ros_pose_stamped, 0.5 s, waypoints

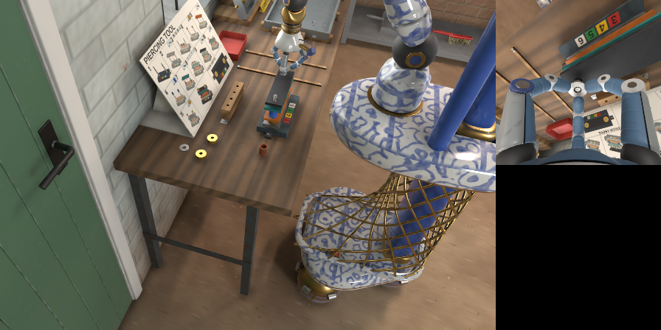R 406 -110 904, 0 -1 -100, 86 50 -1, 23, tips 0 -21 132, 17 9 132, -16 10 132. Base. Camera 231 1048 1745, 15 -64 -75, -96 -29 5
pose: {position: {x: 0.4063, y: -0.1096, z: 0.9035}, orientation: {x: -0.498, y: -0.867, z: 0.003, w: 0.000}}
gripper: {position: 0.0234}
thumb: {thumb_x: 0.0000, thumb_y: -0.0211, thumb_z: 0.1319}
index: {index_x: 0.0166, index_y: 0.0093, index_z: 0.1317}
middle: {middle_x: -0.0163, middle_y: 0.0095, middle_z: 0.1319}
base: {forward: 0.0000, left: 0.0000, turn_left: 0.000}

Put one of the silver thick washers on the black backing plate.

pose: {position: {x: 0.4064, y: -0.1094, z: 0.8894}, orientation: {x: -0.498, y: -0.867, z: 0.003, w: 0.000}}
gripper: {position: 0.0089}
thumb: {thumb_x: 0.0000, thumb_y: -0.0183, thumb_z: 0.1305}
index: {index_x: 0.0130, index_y: 0.0078, index_z: 0.1296}
middle: {middle_x: -0.0129, middle_y: 0.0079, middle_z: 0.1297}
base: {forward: 0.0001, left: -0.0001, turn_left: 0.000}
